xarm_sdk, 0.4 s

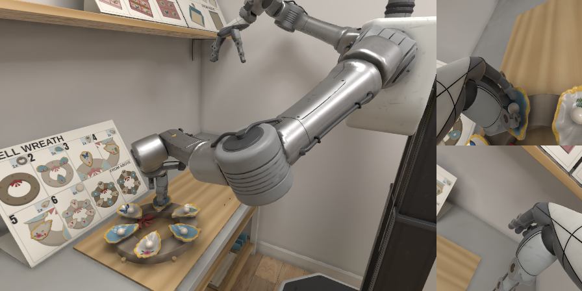R 563 16 1311, 0 0 -100, 100 0 0, 104, tips 9 -10 133, 25 112 135, 7 113 135, -11 113 131. L 599 373 883, 0 1 -100, -61 79 1, 23, tips 15 -31 134, 26 -70 135, 6 -69 135, -11 -46 64. Base. Camera 101 905 1336, 45 -82 -35, -87 -49 3
right.set_servo_cartesian([562.7, 15.8, 1311.2, -179.9, 0.1, 90.0])
right.set_gripper_position(850)
right.move_thumb(8.8, -10.0, 133.1)
right.move_index(24.9, 112.2, 134.9)
right.move_middle(6.5, 112.7, 135.3)
right.move_ring(-11.4, 113.1, 131.3)
left.set_servo_cartesian([599.5, 372.6, 882.9, 179.6, 0.3, -142.5])
left.set_gripper_position(185)
left.move_thumb(15.3, -30.7, 133.8)
left.move_index(26.0, -69.8, 134.9)
left.move_middle(6.2, -69.1, 135.1)
left.move_ring(-10.7, -45.7, 64.2)
base.move(0.0, 0.0, 0.0)

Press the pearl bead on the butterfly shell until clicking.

right.set_servo_cartesian([562.6, 15.8, 1311.2, -179.8, 0.1, 90.0])
left.set_servo_cartesian([599.5, 372.7, 897.8, 179.7, 0.3, -142.5])
left.set_gripper_position(182)
left.move_thumb(15.4, -30.9, 133.8)
left.move_index(26.0, -69.5, 135.6)
left.move_middle(7.2, -69.2, 135.1)
left.move_ring(-10.6, -43.2, 71.0)
base.move(0.2, 0.1, 0.0)
